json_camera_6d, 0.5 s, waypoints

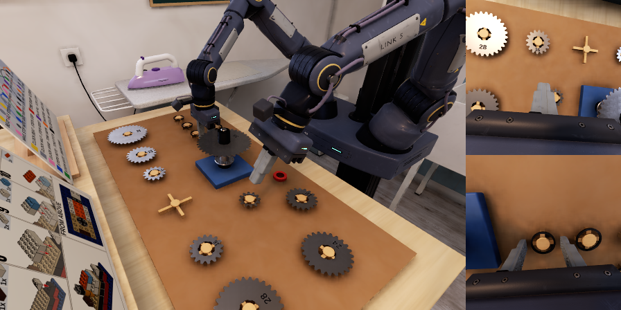R -88 -51 871, 0 83 56, -57 -46 68, 56. L 48 44 520, -39 82 42, -56 -57 60, 0. Base. Camera 482, 0 -83 -56
{"right": {"position": [-0.088, -0.051, 0.871], "rotation": [-0.825, 0.323, -0.464, -0.566, -0.464, 0.682], "gripper": 0.056}, "left": {"position": [0.048, 0.044, 0.520], "rotation": [-0.733, 0.000, -0.680, -0.558, -0.573, 0.601], "gripper": 0.000}, "base": [0.000, 0.000, 0.000]}

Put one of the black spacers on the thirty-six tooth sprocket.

{"right": {"position": [-0.088, -0.051, 0.871], "rotation": [-0.825, 0.321, -0.466, -0.566, -0.464, 0.682], "gripper": 0.016}, "left": {"position": [0.048, 0.044, 0.520], "rotation": [-0.733, 0.000, -0.680, -0.558, -0.573, 0.600], "gripper": 0.000}, "base": [0.000, 0.000, 0.000]}
